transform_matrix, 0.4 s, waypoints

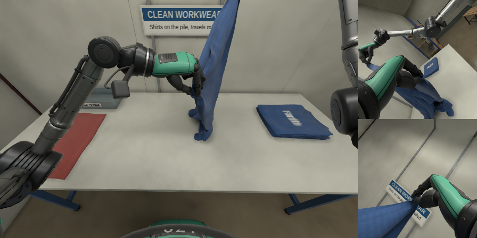R 685 -190 1439, 63 48 -61, 48 37 80, 0, tips 12 36 125, 23 44 124, 7 51 127, -10 43 56, -22 42 51. L 401 -48 1214, 23 -48 -84, -5 86 -51, 0, tips 14 -40 124, 24 -49 125, 7 -49 126, -10 -43 56, -22 -42 51. Base. Head 0 43. Camera 99 0 1409, 71 0 -71, 0 -100 0
right matrix: -0.611 0.476 0.632 0.685 0.792 0.374 0.483 -0.190 -0.006 0.796 -0.605 1.439; gripper: 0.000; thumb: 0.012 0.036 0.125; index: 0.023 0.044 0.124; middle: 0.007 0.051 0.127; ring: -0.010 0.043 0.056; little: -0.022 0.042 0.051
left matrix: -0.971 -0.055 0.231 0.401 -0.164 0.859 -0.484 -0.048 -0.172 -0.508 -0.844 1.214; gripper: 0.000; thumb: 0.014 -0.040 0.124; index: 0.024 -0.049 0.125; middle: 0.007 -0.049 0.126; ring: -0.010 -0.043 0.056; little: -0.022 -0.042 0.051
base: 0.000 0.000 0.000
head: -0.001 0.750

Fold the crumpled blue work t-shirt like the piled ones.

right matrix: -0.585 0.463 0.666 0.702 0.811 0.340 0.477 -0.184 -0.006 0.819 -0.574 1.463; thumb: 0.022 0.083 0.098; index: 0.016 0.026 0.113; middle: 0.003 0.026 0.111; little: -0.021 0.041 0.051
left matrix: -0.983 -0.077 0.169 0.391 -0.159 0.817 -0.555 -0.026 -0.095 -0.572 -0.815 1.271; thumb: 0.021 -0.083 0.098; index: 0.016 -0.027 0.113; middle: 0.003 -0.026 0.111; little: -0.021 -0.041 0.051
head: -0.003 0.749
